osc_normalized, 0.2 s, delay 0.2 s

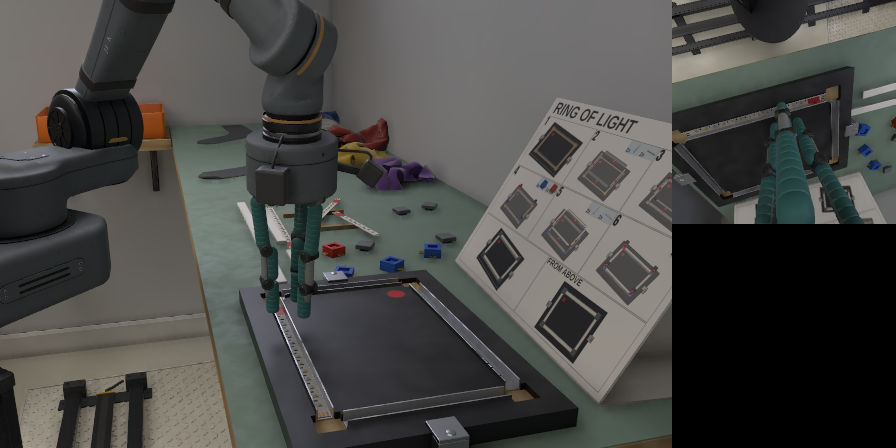R 175 -347 61, 6 6 -100, 26 96 8, 29. Base. Camera -425 -749 381, 83 47 -30, 50 -87 0

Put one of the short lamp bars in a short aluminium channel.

[0.262, 0.072, 0.023, -0.024, 0.005, 0.038, 0.55, 0.000, 0.000, 0.000]
